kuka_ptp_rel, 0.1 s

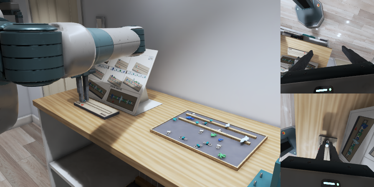R joints 86 8 -96 79 -93 83 5, 643 38 31, 0 0 -100, 91 -41 0, 19. L joints 115 54 -90 115 -68 101 -116, 503 287 302, 0 0 -100, 0 100 0, 128. Torso joints 702. Base. Camera -302 -592 456, 88 32 -34, 34 -94 -1

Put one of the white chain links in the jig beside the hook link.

R: PTP_REL {A1 0.74, A2 -0.04, A3 -0.01, A4 0.15, A5 0.68, A6 0.24, A7 0.10}
R: GRIP(26.7)
L: PTP_REL {A1 -0.11, A2 0.06, A3 -0.05, A4 0.12, A5 -0.12, A6 -0.12, A7 0.02}
SET_torso({t1 1.4})
